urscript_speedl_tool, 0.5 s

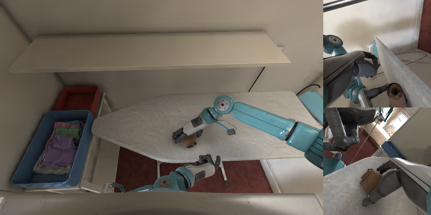R 115 597 261, -8 100 -2, -96 -8 -25, 94, tips 15 -8 124, 21 101 126, 4 101 125. L 158 565 182, 20 50 84, -98 14 15, 0, tips 32 -78 94, 29 -110 121, 5 -40 64. Base. Head 0 54. Camera 1503, 0 81 58, 100 0 0

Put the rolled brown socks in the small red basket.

speedl(in_tool([0.001, -0.003, 0.003, 0.00, 0.00, 0.00]), a=5) # right
rq_move(73) # right
set_thumb([0.000, 0.026, -0.002]) # right
set_index([0.000, -0.024, -0.001]) # right
set_middle([0.000, -0.031, 0.000]) # right
speedl(in_tool([0.000, 0.000, 0.000, 0.00, 0.00, 0.00]), a=5) # left
rq_move(255) # left
set_thumb([0.000, 0.000, 0.000]) # left
set_index([0.000, 0.000, 0.000]) # left
set_middle([0.000, 0.000, 0.000]) # left
set_base([0.000, 0.000, 0.000])
set_head([0.00, 0.00])
